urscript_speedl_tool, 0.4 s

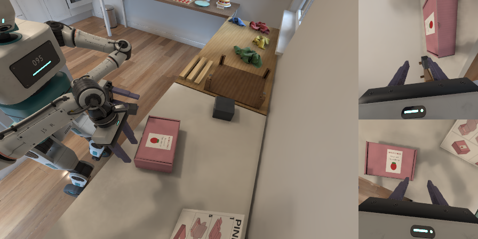R -133 534 292, 24 97 -3, -14 0 -99, 64. L -160 562 558, 98 17 -14, -17 98 2, 64. Base. Camera 740, 6 77 64, 100 -8 0

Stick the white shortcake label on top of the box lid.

halt
